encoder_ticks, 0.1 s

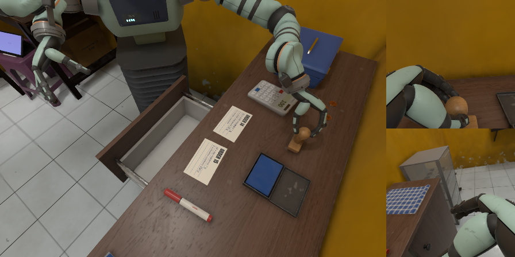R joints 111 85 -79 143 -158 94 -39, 518 -165 1009, 59 58 -56, 60 -78 -19, 81, tips 13 -10 103, 18 89 104, 3 90 105. L joints 50 67 -24 97 56 -88 138, 669 403 872, 56 -24 -79, -40 -92 -1, 24, tips 13 -20 104, 18 -56 105, 3 -57 105. Torso joints 139. Camera 899 78 1313, -55 6 -83, 16 99 -4
3307,3012,1152,3674,253,3113,1605,81,13,-10,103,18,89,104,3,90,105,2621,2807,1771,3154,2683,1043,3619,24,13,-20,104,18,-56,105,3,-57,105,139

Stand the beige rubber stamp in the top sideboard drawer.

3306,3012,1152,3674,253,3113,1605,81,13,-10,103,18,89,104,3,90,105,2649,2821,1787,3161,2731,1001,3615,10,14,-31,102,17,-48,103,3,-52,104,139
